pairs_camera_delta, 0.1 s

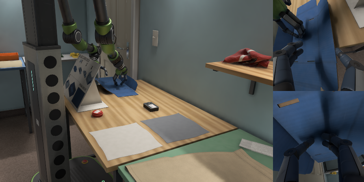R -137 -60 1799, -22 78 59, -95 -3 -31, 19, tips 0 -20 146, 12 17 146, -12 17 146. L -285 -114 1826, 50 83 -26, -87 49 -11, 85, tips 0 52 146, 12 -49 147, -12 -50 147. Base. Camera 537, 3 -95 -32

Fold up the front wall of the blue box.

R: position x=-3 y=+11 z=-4 rotation rx=-1.2 ry=-0.1 rz=+0.8 grip=-4 thumb thumb_x=+0 thumb_y=+5 thumb_z=+0 index index_x=+0 index_y=+1 index_z=+0 middle middle_x=+0 middle_y=+0 middle_z=+0 | L: position x=+8 y=-9 z=-1 rotation rx=+1.4 ry=-0.6 rz=+0.4 grip=-2 thumb thumb_x=+0 thumb_y=-3 thumb_z=+0 index index_x=+0 index_y=+0 index_z=+0 middle middle_x=+0 middle_y=+0 middle_z=+0 | base forward=+0 left=+0 turn_left=+0.0
